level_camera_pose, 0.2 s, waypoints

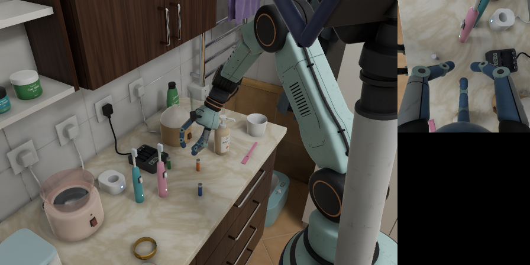R -28 678 896, -45 84 -30, -41 10 90, 34, tips 0 -29 146, 20 12 145, -20 12 145. Camera 814, 0 57 82, 100 0 0
R493669474455584470459510590034t500500500i500500500m500500500

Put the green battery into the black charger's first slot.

R490670477458588478460503591040t500500501i504503501m496502501
